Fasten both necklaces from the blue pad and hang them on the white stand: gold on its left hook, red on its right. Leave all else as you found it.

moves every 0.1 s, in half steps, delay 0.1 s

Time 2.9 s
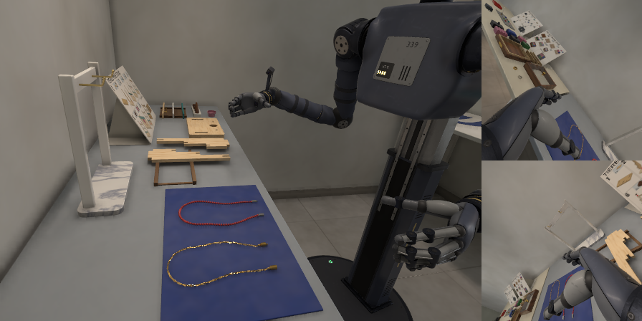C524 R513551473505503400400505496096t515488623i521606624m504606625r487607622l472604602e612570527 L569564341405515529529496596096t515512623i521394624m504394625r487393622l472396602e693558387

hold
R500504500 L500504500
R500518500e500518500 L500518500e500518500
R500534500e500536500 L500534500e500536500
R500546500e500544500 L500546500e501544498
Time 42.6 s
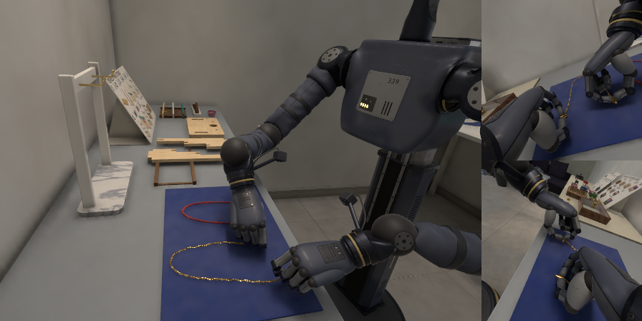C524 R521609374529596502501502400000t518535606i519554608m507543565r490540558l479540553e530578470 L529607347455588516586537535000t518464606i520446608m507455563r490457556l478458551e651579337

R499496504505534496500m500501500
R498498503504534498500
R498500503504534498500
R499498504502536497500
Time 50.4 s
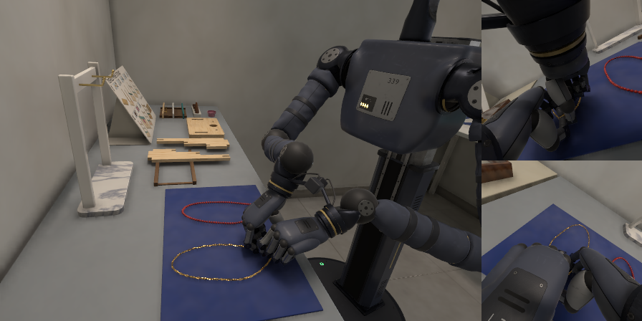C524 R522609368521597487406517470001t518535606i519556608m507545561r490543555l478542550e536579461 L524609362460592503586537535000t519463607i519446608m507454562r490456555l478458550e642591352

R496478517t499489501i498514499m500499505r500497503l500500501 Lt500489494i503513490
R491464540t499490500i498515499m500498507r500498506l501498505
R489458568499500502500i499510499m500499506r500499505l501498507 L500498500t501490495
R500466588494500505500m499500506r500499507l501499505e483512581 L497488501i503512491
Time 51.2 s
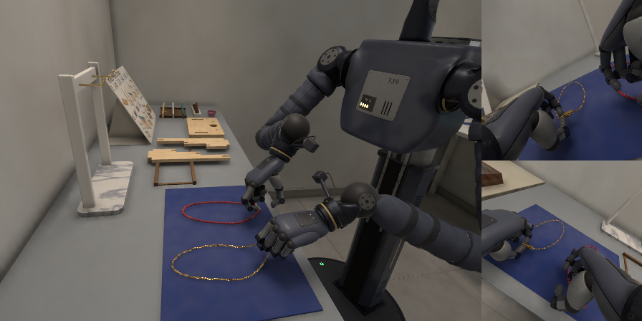C524 R523599395515597480405508468020t517523606i517571607m506544574r490540565l478540557e532582483 L522603361458591503585539535000t519464607i519446608m507455563r490456555l478458550e640590350

R519500591492498509500l501500501 L471414485499500509500
R506516568494498505500 L476404486498500510500e456482472
R495530538496498502500 L483402486498498510500e457480470
R490528515l500499501 L489402485499498512500
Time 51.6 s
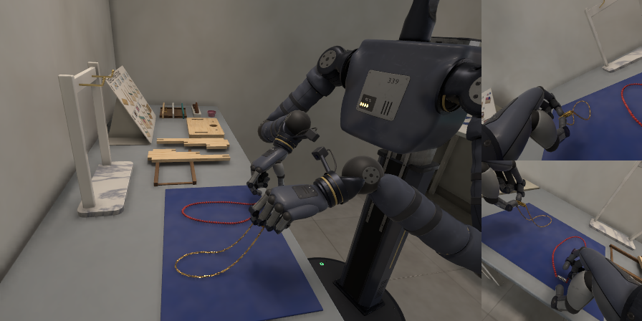C524 R526601412510596475406501467020t517523606i517571607m506544574r490540566l479540559e537583508 L516581357451587501582546535000t519464607i519446608m507455563r490456555l478458550e628587344

R489518505 L493402485499500512500
R493512500 L499402487498500513500
R497508501 L504400488498500513500
R499502502e495496504 L507400490498500513500
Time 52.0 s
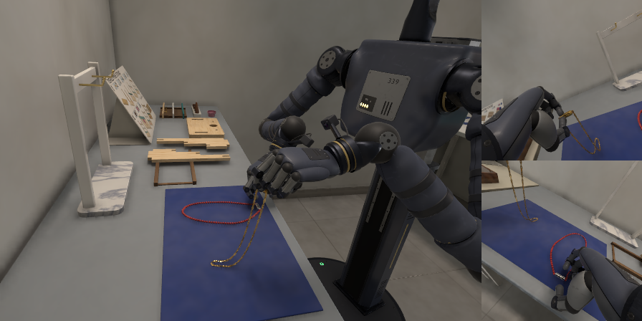C524 R524604413510596475406501466020t517523606i517571607m506544574r490540566l479539559e538583510 L515559354443582500577554534000t519464607i519446608m507455563r490456555l478458550e621582339

Re495494504 L508400489498500513500
L511400488498500513500
L511400488498498513500
L510400490497498515500
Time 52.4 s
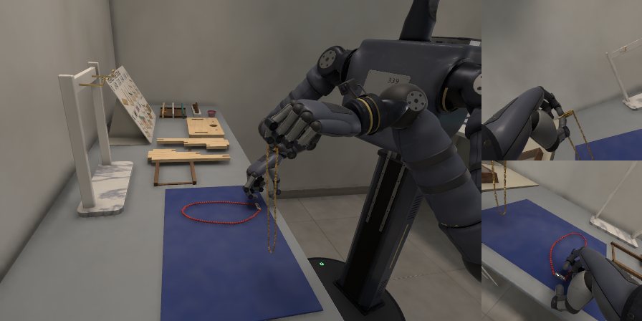C524 R524604413510596475406501467020t517523606i517571607m506544574r490540566l479539559e537582511 L516540352436577499572561534000t519464607i519446608m507455563r490456555l478458550e615577335

L510404492498500513500
L508422491498500510500
L506446495497500508500
L502474497
